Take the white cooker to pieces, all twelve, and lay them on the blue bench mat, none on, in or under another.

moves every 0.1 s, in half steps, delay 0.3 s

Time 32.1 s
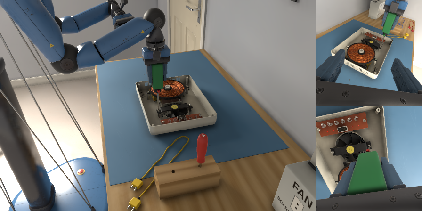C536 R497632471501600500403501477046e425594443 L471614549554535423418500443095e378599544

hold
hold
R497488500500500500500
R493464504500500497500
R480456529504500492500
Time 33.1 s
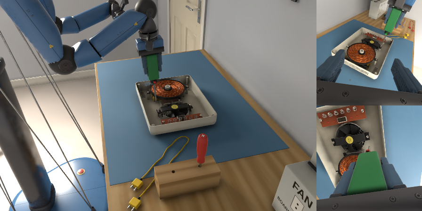C536 R492624479506600502403506477046e421595444 L472614549554535423418500443095e378599544

R485504567498500507500
R494506546498500507500
R498502525498500504500
R498498507
hold
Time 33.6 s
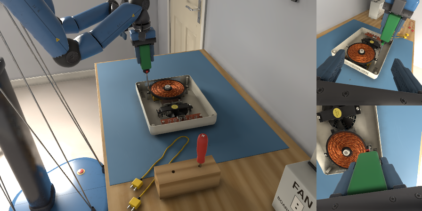C536 R485625500502600501403502477046e423593453 L472614549554535423418500443095e378599544

hold
R502500499
R503506500
R503514500500500503500
R501520502
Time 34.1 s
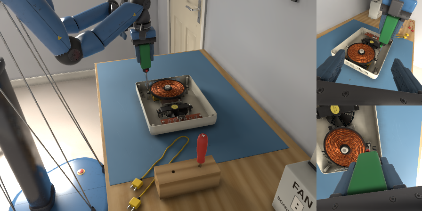C536 R484625502501600501403501477046e424592455 L472614549554535423418500443095e378599544

R501522502
R500520500
R499520498500500500500
R500516500
R500514500
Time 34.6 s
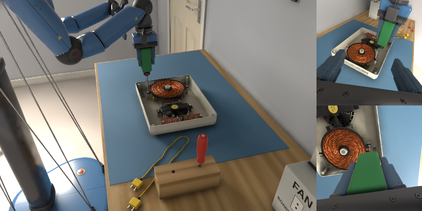C536 R485629503500600500403500477046e424591455 L472614549554535423418500443095e378599544

R502512499
hold
hold
R499512498
hold
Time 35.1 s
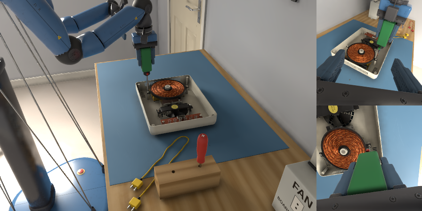C536 R485629503500600500403500477046e424591455 L471614549554535423418500443095e378599544

R500512500
R500512500
hold
R499512498
R499512498
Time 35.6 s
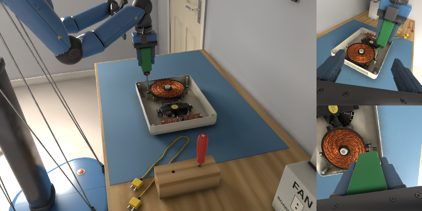C536 R485629503500600500403500477046e424591455 L471614549554535423418501443095e378599544

hold
R500512500
R500512500
hold
hold
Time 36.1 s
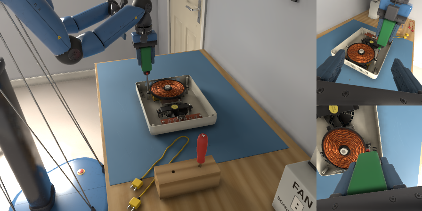C536 R485628503500600500403500477046e424591455 L471614549554535423418501443095e378599544

R499512498
hold
hold
hold
hold
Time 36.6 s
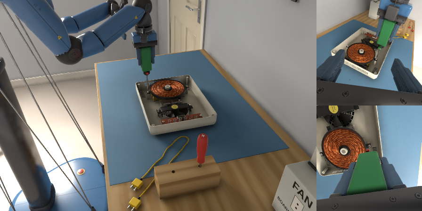C536 R485629503500600500403500477046e424591455 L471614549554535423418500443095e378599544

hold
hold
hold
hold
hold
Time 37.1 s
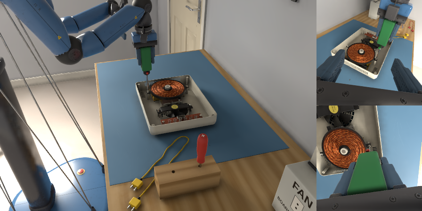C536 R485628503500600500403500477046e424591455 L471614549554535423418501443095e378599544

hold
hold
hold
hold
hold
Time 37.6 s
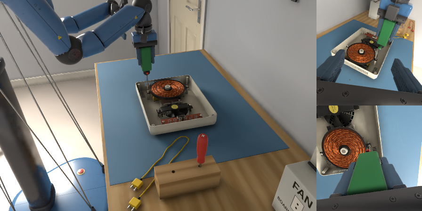C536 R485628503500600500403500477046e424591455 L471614549554535423418500443095e378599544

hold
R500488497502500499500
R507466496503500497500
R543460508500500500500
R579474520497500503500
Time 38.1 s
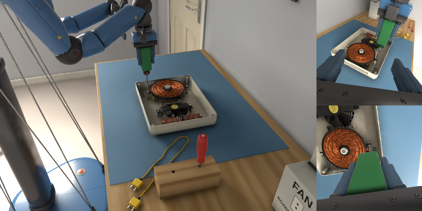C536 R485628502500600500403500477046e424591455 L471614549554535423418500443095e378599544

R597488526
R601494525498500501500
R600496524
R596496522
R586496520
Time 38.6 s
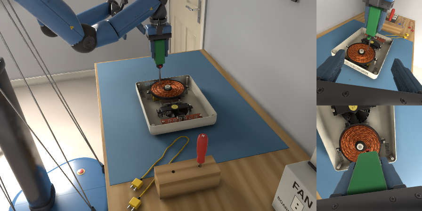C536 R502622507499600500403499477046e436584461 L472614549554535423418500443095e378599544

R578496519
R564502515
R542514510
R522516505
hold
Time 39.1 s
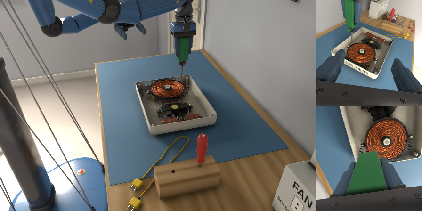C536 R526623512499600499403499477046e457562470 L472614549554535423418500443095e378599544

R501498502
hold
hold
R498502501
R499512498502498499500
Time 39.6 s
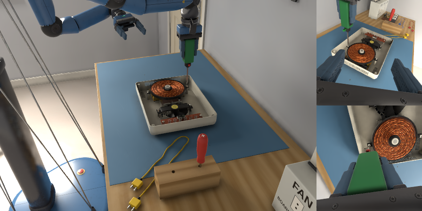C536 R531626513499600500403499477046e463551473 L472614549554535423418500443095e378599544

R499516498
R499518498
R500516500
R498516501
R497518500
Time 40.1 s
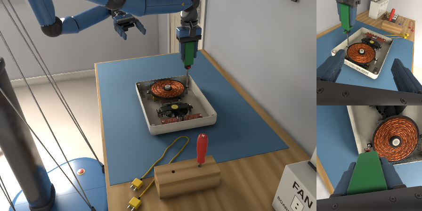C536 R530629513500600500403500476046e463552473 L472614549554535423418500443095e378599544

hold
hold
R500518500
R500518500
hold
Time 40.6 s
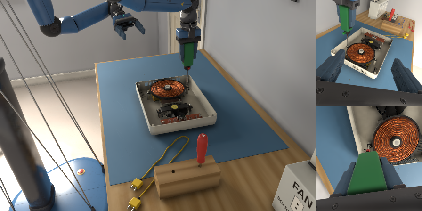C536 R530629513501600500403500476046e465546474 L471614549554535423418501443095e378599544

R499516498
hold
hold
hold
R499516498
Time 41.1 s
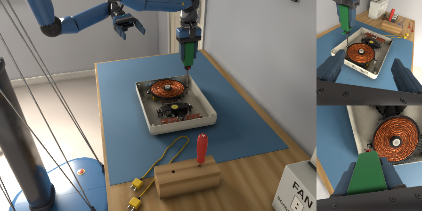C536 R530629513500600500403500476046e466546474 L471614549554535423418501443095e378599544

hold
hold
hold
R498516501
hold
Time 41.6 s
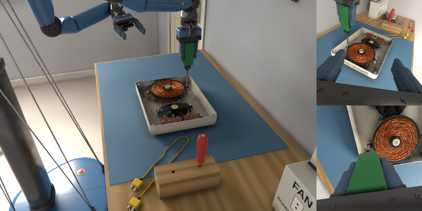C536 R530629513500600500403500476046e465547474 L471614549554535423418501443095e378599544

hold
hold
R499518498
R499516498
hold
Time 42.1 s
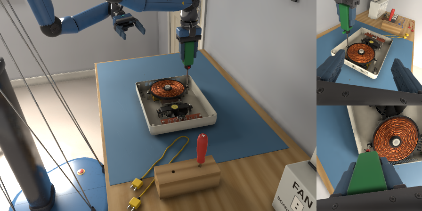C536 R530628513500600500403500476046e465547474 L471614549554535423418501443095e378599544

hold
hold
hold
hold
hold
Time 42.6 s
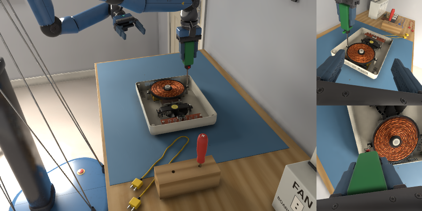C536 R530628513500600500403500476046e465548474 L471614549554535423418501443095e378599544

R499488498
R498462494
R493456469
R482468440
R472480419
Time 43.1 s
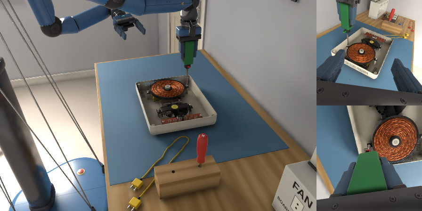C536 R530626513500600500403500476046e463551473 L472614549554535423418500443095e378599544

R471486405
R470496395
R472500394
R472498394
R472498394
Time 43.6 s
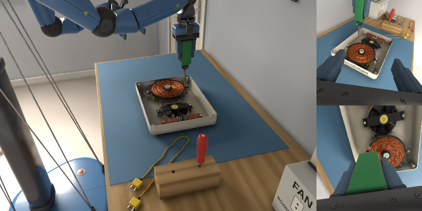C536 R525620494501600501403501476046e454570461 L471614549554535423418500443095e378599544

R471498402500502500500
R473496424500502497500
R476496439499500496500
R478498445499500496500
R480498447501500494500
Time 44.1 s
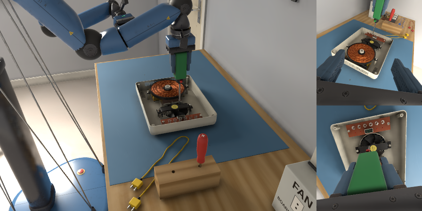C536 R518620467501600501403501477046e444583446 L472614549554535423418500443095e378599544

R478498448501500494500
R477498447501500494500
R475498445499500493500
R473498436499500493500
R467498419499500493500
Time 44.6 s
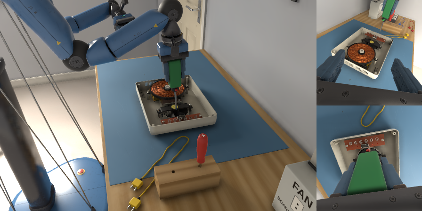C536 R512620452506600502403506476046e436589439 L472614549554535423418500443095e378599544

R462498404498502494500
R464498400496502495500
R469498399495500497500
R470498398493500498500
R479500398
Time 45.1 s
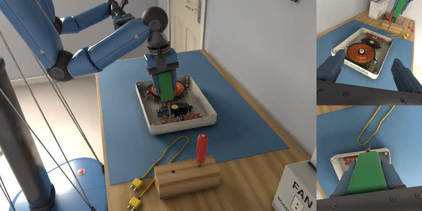C536 R504620430512599501403512477046e425594432 L472614549554535423418500443095e378599544

R493502397497500505500
R506502404498500507500
R517502424499502508500
R521502441499502508500
R522500448502500509500
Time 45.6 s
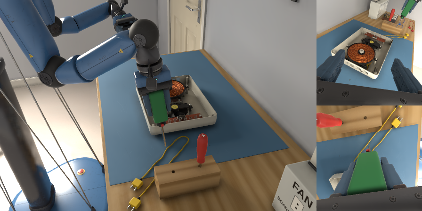C536 R499621402512599498403511476046e421595424 L471614549554535423418500443095e378599544

R524500447502500509500
R525500446503500510500
R523500455503500510500
R512498477
hold
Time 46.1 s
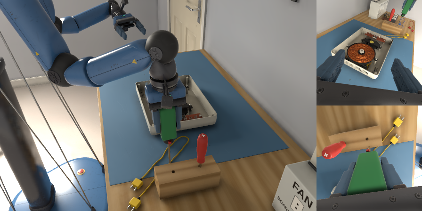C536 R505622385503600499403503477046e432590416 L472614549554535423418500443095e378599544

hold
hold
hold
R503510500
R506524501499498498500
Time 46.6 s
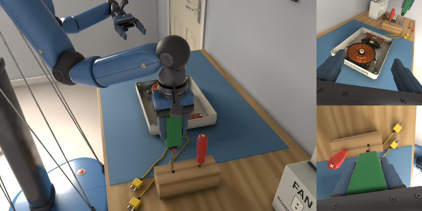C536 R508622381499600500403499477046e438586412 L472614549554535423418500443095e378599544

R503534500
R500540500
R498548501
R498552501
R498542501
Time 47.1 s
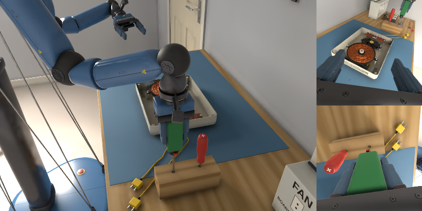C536 R509629381500600500403500476046e437587413 L472614549554535423418500443095e378599544

R500530500502500499524
R500516500
hold
hold
hold
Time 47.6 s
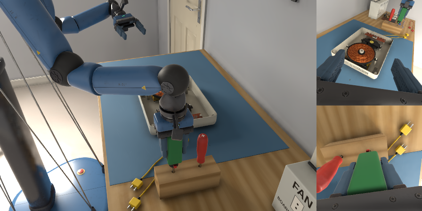C536 R509640381500600500403500476046e435588413 L472614549554535423418500443095e378599544

hold
hold
hold
R500472500
R500440500
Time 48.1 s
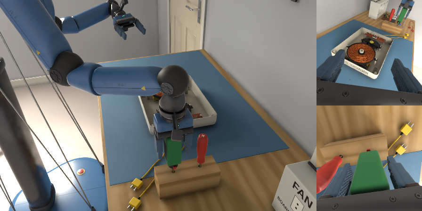C536 R508640381500600500403500476070e435588413 L472614549554535423418500443095e378599544

R498414501
R501404507500498500500
R515424534497490497500
R529458564495482494460
R535486580492474494460
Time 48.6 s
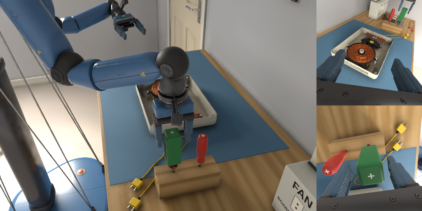C536 R508626381501600500403501476070e436587413 L472614549554535423418500443095e378599544

R535504580492468494460
R533512574494466492460
R532512570492466491474
R532512567492464491500
R531512565492464491500
